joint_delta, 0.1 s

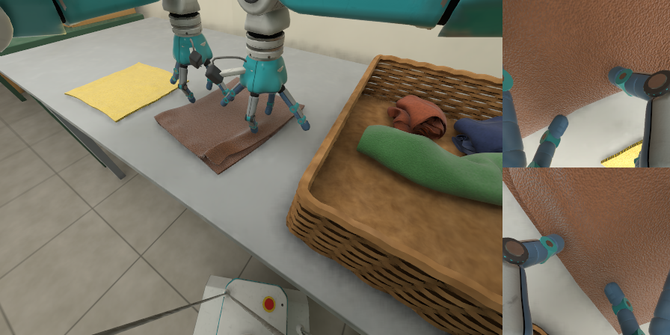R joints 66 -1 -60 51 56 -87 78, 479 38 39, 0 -1 -100, 95 -32 0, 56, tips 0 -35 123, 96 0 109, 0 35 123, -96 0 108. L joints 55 20 -36 54 45 -93 11, 569 207 38, -1 2 -100, -95 31 1, 55, tips 0 35 124, 92 0 112, 0 -34 123, -90 0 114. Torso joints 473. Base. Head 9 52. Camera 151 11 280, 61 9 -78, 15 -99 0

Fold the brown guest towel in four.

R492496496491493511501501t500500500i501500500m500500500r500500501 L496495497489498513492501t500500499i504500496m500500500r496500496 B500500500 E499500
